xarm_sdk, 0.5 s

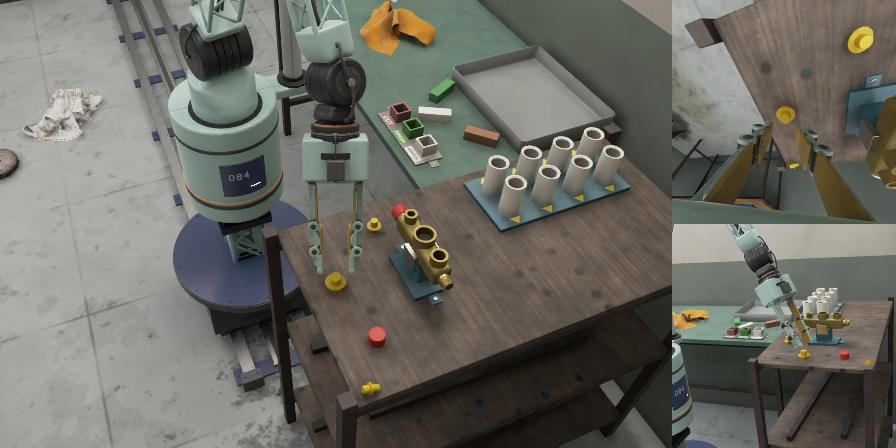R 690 39 77, 48 -20 -86, 38 92 0, 45. Base. Camera 1404 -266 1035, -62 26 -74, 39 92 0
arm.set_servo_cartesian([689.9, 38.7, 76.9, 180.0, 31.1, 157.5])
arm.set_gripper_position(220)
base.move(0.0, 0.0, 0.0)

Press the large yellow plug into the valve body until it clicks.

arm.set_servo_cartesian([695.9, 36.6, 52.8, 180.0, 31.2, 157.6])
